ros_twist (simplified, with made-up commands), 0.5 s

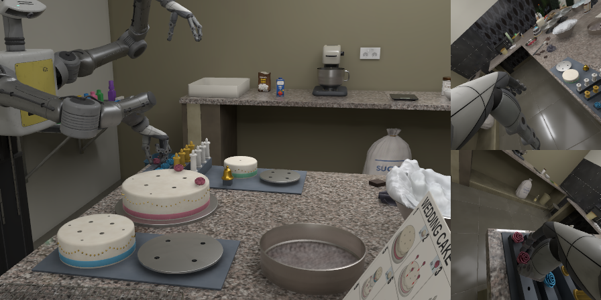R 509 119 45, 0 0 -100, 65 76 0, 23, tips 15 30 134, 26 69 135, 6 69 135, -11 44 66. L 532 415 476, 0 0 -100, -100 0 0, 104, tips 9 10 133, 25 -112 135, 6 -113 135, -11 -113 131. Base. Camera 1167 -1494 547, -23 94 -26, 97 23 -1

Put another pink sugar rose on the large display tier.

right_twist: {linear: {x: 0.001, y: 0.000, z: 0.042}, angular: {x: 0.00, y: 0.00, z: 0.00}}
right_gripper: {position: 0.008}
right_thumb: {thumb_x: 0.000, thumb_y: 0.000, thumb_z: 0.000}
right_index: {index_x: 0.000, index_y: -0.002, index_z: 0.000}
right_middle: {middle_x: 0.000, middle_y: 0.000, middle_z: 0.000}
right_ring: {ring_x: 0.000, ring_y: 0.002, ring_z: -0.007}
left_twist: {linear: {x: 0.000, y: 0.000, z: 0.000}, angular: {x: 0.00, y: 0.00, z: 0.00}}
left_gripper: {position: 0.104}
left_thumb: {thumb_x: 0.000, thumb_y: 0.000, thumb_z: 0.000}
left_index: {index_x: 0.000, index_y: 0.000, index_z: 0.000}
left_middle: {middle_x: 0.000, middle_y: 0.000, middle_z: 0.000}
left_ring: {ring_x: 0.000, ring_y: 0.000, ring_z: 0.000}
cmd_vel: {linear: {x: 0.000, y: 0.000}, angular: {z: 0.000}}
